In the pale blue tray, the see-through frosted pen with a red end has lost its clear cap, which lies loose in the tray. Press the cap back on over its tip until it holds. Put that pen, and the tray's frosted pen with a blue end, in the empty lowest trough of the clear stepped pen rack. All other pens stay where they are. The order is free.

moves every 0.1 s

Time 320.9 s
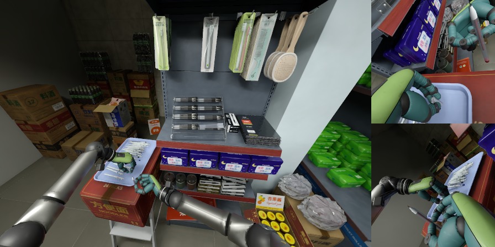C533 R439643340402500481481500598000t519536606i519555608m507545563r490543556l478541551e558623281 L420651367500600500410500456002t515462624i523446625m506445625r490459559l479459553e391610277

R499500501 L504454489
R496501501 L504450487
R493502500 L505450487t501492498i499504498m500505498r500499499l500500499
R490502500 L505452487t501491498i499505498
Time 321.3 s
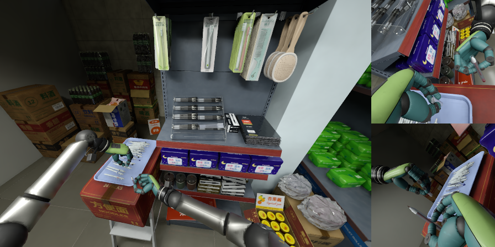C533 R437643341402500481481500598000t519536606i519555608m507545563r490543556l478541551e556623282 L422630362500600501410500456002t515462624i523446625m506445625r490458557l478458552e384604275

R487503501 L505459486r500499499
R485503501 L507470480t502491497r500499499
R485503501 L509482474t501492497i499503499m500504498
R486503501 L511494469t501491497i499504499m500505498
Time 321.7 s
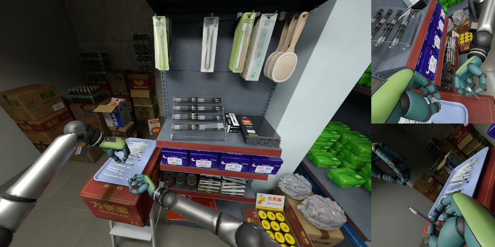C533 R431644341402500481481500598000t519536606i519555608m507545563r490543556l478541551e550622282 L425616353500600500410500456001t515462624i523446625m506446625r490457556l478458551e380600272

R487503501 L512500468
R490502501 L509502475t501492497
R493501500 L506502484t501491497i499505498
L503501492
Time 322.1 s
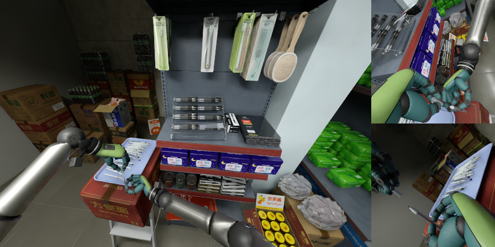C533 R427645341402500481481500598000t519536606i519555608m507545563r490543556l478541551e544622282 L429617342500600500410500456001t515462624i523446625m506446625r490457556l478458551e376601264

hold
Lt501494498i500502499m500504498
hold
L500501500r500500501
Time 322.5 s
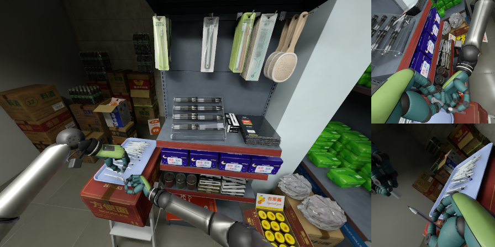C533 R427645341402500481481500598000t519536606i519555608m507545563r490543556l478541551e544622282 L429616341500600500410500456002t515463624i524446625m507446625r490457556l478458551e376601263

R500500501501500500500 L499503500501500499500i499503499
L497505499502500497500
R499500501502500501500 L495507497502500495500
R499500501503500502500 L493510496503500494500
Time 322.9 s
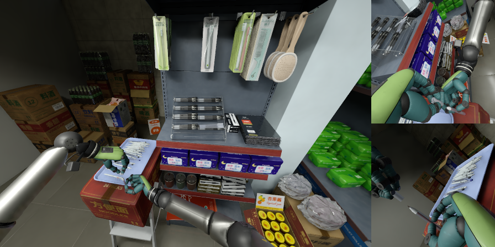C533 R427645342402500481481498598000t519536606i519555608m507545563r490543556l478541551e543621282 L428618341505600502410505456002t515463624i524446625m507446625r490457557l478458551e375602260

R499500501 L494509497503499495500t501493498
R499500501501500501500 L496505498502499497500t501492498r500500499
L499502499501500498500
R500500500501500500500t499504498
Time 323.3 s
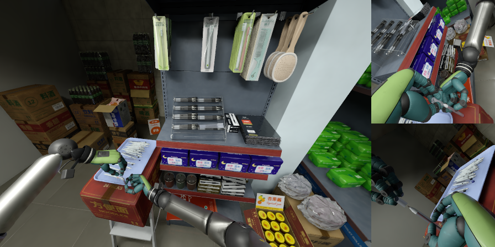C533 R426645342402498481481496598000t519536606i519555608m507545563r490543556l478541551e542621282 L427621340510599506411512456002t515463624i524446625m507446625r490457557l478458551e374604255

Li499504499
Lm499505498
hold
L500502500t501492497
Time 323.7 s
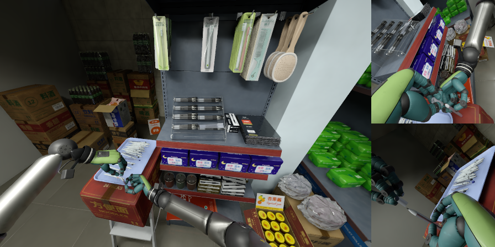C533 R426645342402499481481495598000t517536606i519555608m507545563r490543556l478541551e542621282 L427621340511599505411512456001t515462624i524446625m506446625r490457556l478458551e374604255

L500503500t501493498i499503498m500503498
R500501500 L500505500t501494498
R500502500 L500508500i499503499
R499504500 L500511500r500500501
